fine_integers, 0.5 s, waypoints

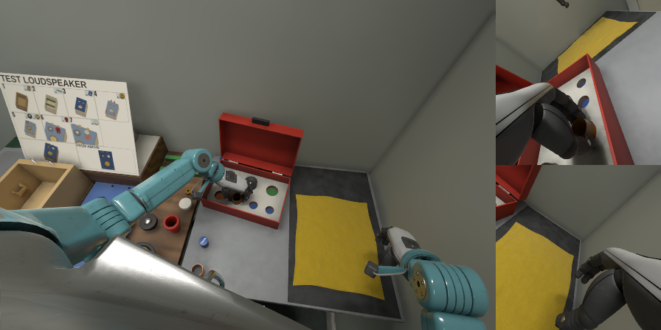R 378 -205 154, 0 0 -100, 100 -4 0, 65, tips 15 7 124, 21 87 126, 4 87 125. L 433 215 39, 0 0 -100, -43 90 0, 28, tips 15 -25 124, 21 -67 125, 4 -68 125. Base. Head 24 53. Camera 105 30 720, 56 24 -79, 40 -92 0
37769,-20460,15368,-22649,-21730,-27,6495,1519,707,12443,2109,8710,12562,413,8695,12513,43305,21511,3857,-6894,30626,-3,2784,1541,-2470,12406,2117,-6724,12512,426,-6783,12455,0,0,0,4128,9188

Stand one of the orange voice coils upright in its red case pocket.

37811,-20434,15382,-22587,-21866,-55,6519,1540,712,12439,2104,8704,12565,413,8699,12512,43350,21465,3850,-6913,30779,-75,3092,1535,-2330,12413,2140,-6847,12520,425,-6884,12452,-2,-26,-3,4112,9190
